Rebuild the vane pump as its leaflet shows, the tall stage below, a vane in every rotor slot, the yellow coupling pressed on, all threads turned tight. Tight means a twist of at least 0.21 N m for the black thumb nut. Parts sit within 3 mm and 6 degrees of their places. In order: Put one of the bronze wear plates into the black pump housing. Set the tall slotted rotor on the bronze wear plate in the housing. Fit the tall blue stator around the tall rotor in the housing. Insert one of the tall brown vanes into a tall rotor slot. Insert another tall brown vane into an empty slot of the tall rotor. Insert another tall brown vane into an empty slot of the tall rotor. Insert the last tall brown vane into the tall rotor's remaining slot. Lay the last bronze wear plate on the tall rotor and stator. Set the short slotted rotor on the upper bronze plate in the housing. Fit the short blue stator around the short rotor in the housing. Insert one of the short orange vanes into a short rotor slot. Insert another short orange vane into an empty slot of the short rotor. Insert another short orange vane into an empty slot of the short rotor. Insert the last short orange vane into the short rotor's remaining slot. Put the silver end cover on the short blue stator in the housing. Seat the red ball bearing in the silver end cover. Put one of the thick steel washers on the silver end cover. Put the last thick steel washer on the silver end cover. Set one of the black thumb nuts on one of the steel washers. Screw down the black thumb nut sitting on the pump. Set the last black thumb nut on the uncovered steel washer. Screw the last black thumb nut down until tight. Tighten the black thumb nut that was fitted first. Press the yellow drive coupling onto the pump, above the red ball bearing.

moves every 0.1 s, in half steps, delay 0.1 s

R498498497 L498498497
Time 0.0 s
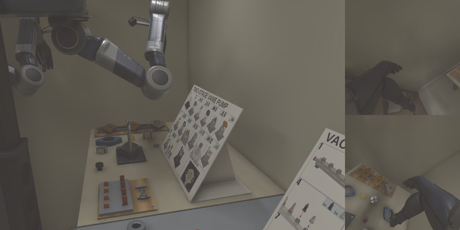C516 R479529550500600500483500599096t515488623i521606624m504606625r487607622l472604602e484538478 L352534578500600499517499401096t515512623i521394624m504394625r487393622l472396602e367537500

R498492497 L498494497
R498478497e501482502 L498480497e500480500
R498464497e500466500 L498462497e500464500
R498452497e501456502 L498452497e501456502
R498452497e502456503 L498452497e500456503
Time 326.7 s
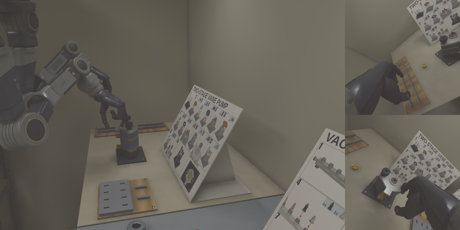C516 R444578496500600500597500523024t515518624i516569624m507543574r490540566l478539560e402558419 L416565565500600500403500477028t515483624i515424625m507457574r490460566l479461560e357560511

R520500510i500506501
R524500502i499507501
R524500495i499510501
R525500486i498511501
R524500479i498513501
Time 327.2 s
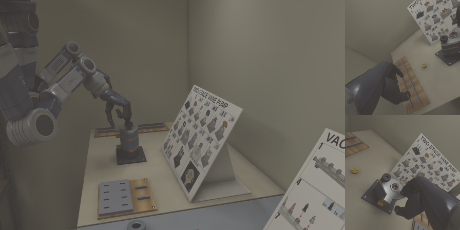C516 R448578499500600500597500524023t515518624i517568625m506543574r490540566l478539560e406556421 L416565566500600500403500477028t515483624i515424625m507457574r490460566l479461560e357560512

R521502471i497515501
R516502465i497517500
R510502460i494518500
R507502457i492518500
R503502458
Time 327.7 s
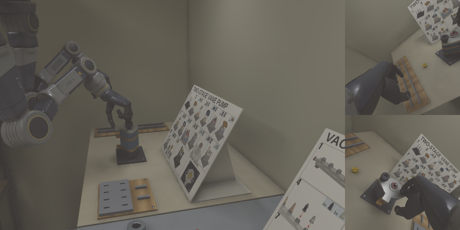C516 R448578498500600501596500527026t515518624i521573625m506543574r490540566l478539560e403557419 L415565567500600500403500477028t515483624i515424625m507457574r490460566l479461560e357560511

R500502460i489511499
R497502467i487507498
R498502474i486501498
R498502481i486497498
R500500490i486492499
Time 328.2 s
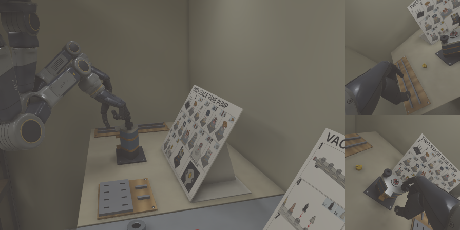C516 R444578496500600501596500528034t515518624i522589626m506543574r490540566l478539560e399558417 L416565566500600500403500477028t515483624i515424625m507457574r490460566l479461560e357560511

R506500495i487488499
R512500499i489486499
R516500498i492486498
R521500494i495486498
R523502490i496489498e522494506
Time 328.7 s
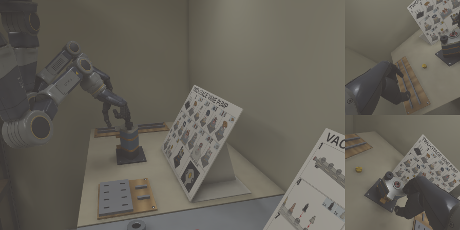C516 R446578499500600501597500526030t515518624i513581625m506543574r490540566l478539560e404557420 L416565566500600500403500477028t515483624i515424625m507457574r490460566l479461560e357560511

R525502486i496493499
R528502481
R532502476i495502500
R529502473i494507501
R525500473i493512501
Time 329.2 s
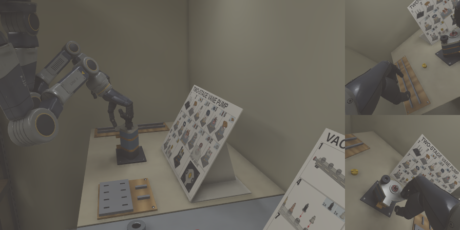C516 R451578500500600501597500526020t515518624i515563623m507543574r490540566l478539560e407556420 L416565566500600500403500477028t515483624i515424625m507457574r490460566l479461560e357560512

Ri493517502
R519500473i492520501
Ri492523501
Ri492526501
Ri492528501
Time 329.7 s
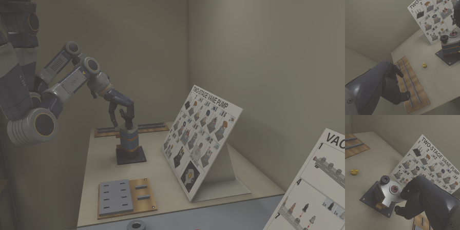C516 R451578500500600501596500526020t515518624i516562623m507543574r490540566l478539560e407556420 L416565566500600500403500477028t515483624i515424625m507457574r490460566l479461560e357560511

Ri491530500
Ri491530499
Ri496513498
Ri502490501
Ri503483501
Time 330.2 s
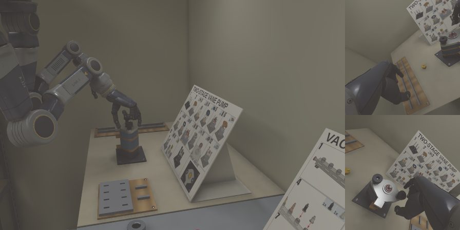C516 R455578496500600500597500523036t515518624i511594624m506543574r490540566l478539560e407556419 L417565564500600500403500477028t515483624i515424625m507457574r490460566l479461560e357560511

Ri503486501
Ri502493500
R499498498
R500468497
R499430496
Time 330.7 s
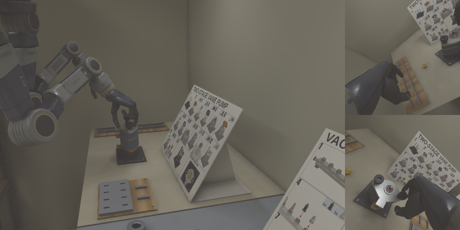C516 R454578497500600500597500523028t515518624i515577625m506543574r490540566l478539560e407556420 L416565566500600500403500477028t515483624i515424625m507457574r490460566l479461560e357560512

R498440497
R497478500
hold
hold
hold
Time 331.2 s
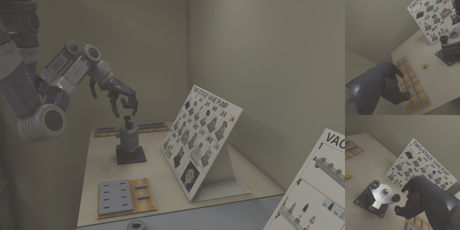C516 R454568497500600500597500523027t515518624i515576625m506543574r490540566l478539560e412554423 L416565566500600500403500477028t515483624i515424625m507457574r490460566l479461560e357560512

hold
R499498498
R499498498
R499498498
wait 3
Rt500497501i500503501m500500503
Rt500490502i502512502m499503518
Rt500480501i505522501m498517538
Rt500476498i506521499m499548545
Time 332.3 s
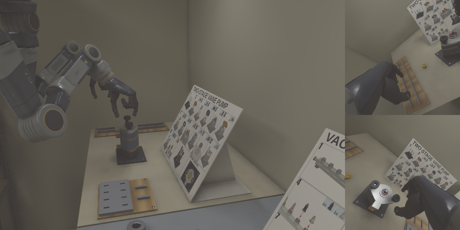C516 R454568497500600500597500523033t515514625i515581627m506543580r490540566l478539560e412554423 L416565565500600500403500477028t515483624i515424625m507457574r490460566l479461560e357560512

Rt500481497i507516497m501558531
Rm502538511
Rm501521500
hold
R499498498500498500500t500502501i500498501m500498500
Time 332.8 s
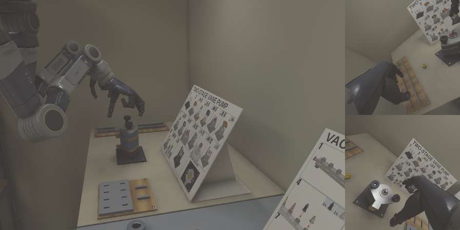C516 R454568497500600500597500523096t515488623i524605624m506601626r490540566l478539560e412554423 L416565565500600500403500477028t515483624i515424625m507457574r490460566l479461560e357560512

R500502497500478500500t500504501i500495501m500495500
R503506498500454500500t500506501i500493501m500493500
R503508498500442500500t500513501i500488500m500489500
R503508498502438499500i500489500m500488500
R503508498502438499500i500490500m500488500
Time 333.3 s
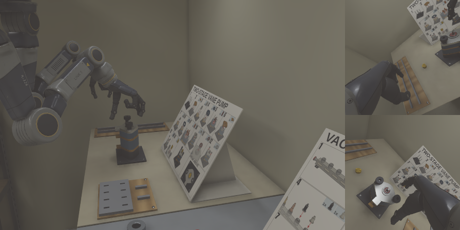C516 R455569497500600499587501550087t514495624i524596626m506596625r490540566l478539560e410555418 L416565566500600500403500477028t515483624i515424625m507457574r490460566l479461560e357560512

R504508499502438499500i500489500m500488500e507496477
R504508499500438500500t500503498i500489500m500488500
R504508499500440500500t500507499i500489500m500488500
R502504499500460500500t500510500i500495500m500495500
Rt500511500i500494500m500496500
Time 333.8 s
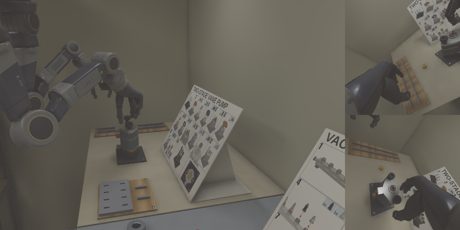C516 R456572497500600499543500590056t515507624i524578626m506576626r490540566l478539560e412554413 L416565565500600500403500477028t515483624i515424625m507457574r490460566l479461560e357560512

Rt500511500
Rt500502499i500496499m500496499
Rt500501500i500499500m500499500
Rt500501500i500499500m500499500
Rt501508499i500497499m500498499r500500499l500500499
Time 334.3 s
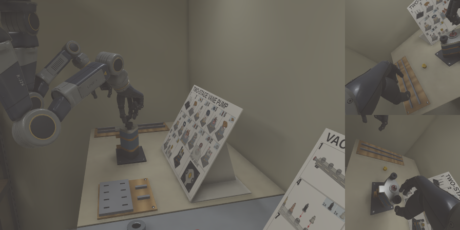C516 R456572497500600499538500593039t515517624i524572625m506571625r490540566l478539560e413554412 L416565565500600500403500477028t515483624i515424625m507457574r490460566l479461560e357560512

Rt500501500i500500499m500501500r500500501l501500500
Rt500501500i500501500r500500501
hold
R497500500
Rt500501500r500500499
R497500500
hold
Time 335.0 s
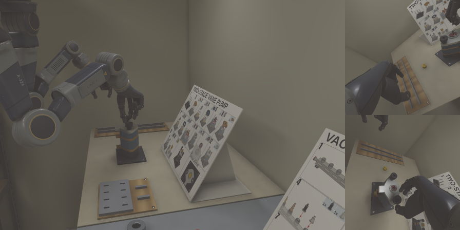C516 R456572497500600499538500593036t515521624i524572625m506572625r490540566l479539560e413554412 L416565565500600500403500477028t515483624i515424625m507457574r490460566l479461560e357560512

hold
R496514498t500501500i500499500m500499500
R496528498501498502500t500504500m500498500l500500499
R496532498t500499500i500501500m501500500l499500500
R499528498502500499500t500500501i500500501m501500500
R499518498t500499500
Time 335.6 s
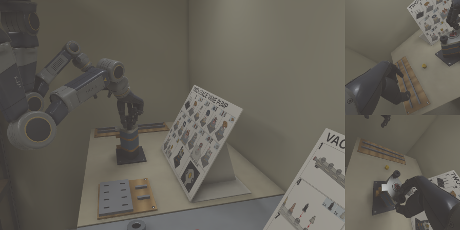C516 R456578497500600500537500593034t515523624i524572625m507571625r490540566l479539559e410555412 L416565565500600500403500477028t515483624i515424625m507457574r490460566l479461560e357560512

Ri500499500l501500500
Rm499500500l501500500
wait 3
Rt500504500i500495500m500495500
hold
Rt500504500i500495500m500495500
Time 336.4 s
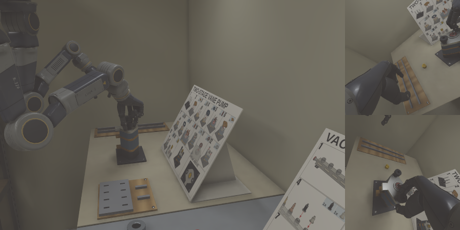C516 R456579497500600500537500593032t515523624i524570625m506571625r490540566l479539560e408556412 L416565565500600500403500477028t515483624i515424625m507457574r490460566l479461560e357560512

Rt500504500i500495500m500495500
Ri500495500m500495500
Rt500504500i500495500m500495500
Rt500499500m501500500
Rt501511497i499494498m500495497r500500499l500500499
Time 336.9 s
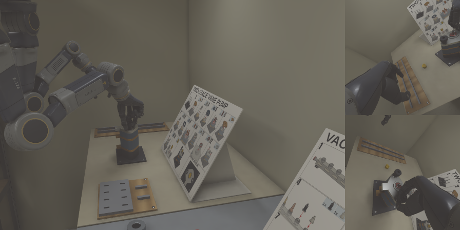C516 R456579497500600500537500593020t515528625i524562626m506563626r490540566l479539560e408556412 L416565565500600500403500477028t515483624i515424625m507457574r490460566l479461560e357560512

R499498498t502524492i498489496m499489495r500500497l500500497
Rt503533486i497485493m499484492
R499496498500510500500t502528489i498487495m499487494r500500497l501500497
R502492499502526499500t502528488i498486495m500487494r500500497l501501498
R502492499502538499500t502528488m500486494l501501498
R502492499499542498500r500500497l500500498
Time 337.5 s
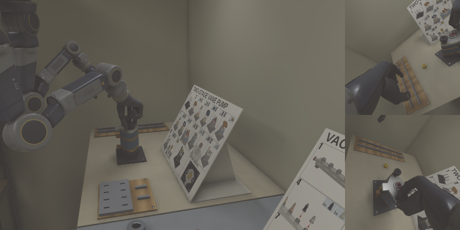C516 R456580497500600500545500589011t515533623i524558624m506560624r490540562l479540556e406557412 L416565565500600500403500477028t515483624i515424625m507457574r490460566l479461560e357560512

R502492499499544498500t504529487l500500498
R503492498502544499500t506529487i496489495m498485493r500501497l500500498
R503492498502542499500
R502492496500542500500t508530487l500501498
R504492495500544500500
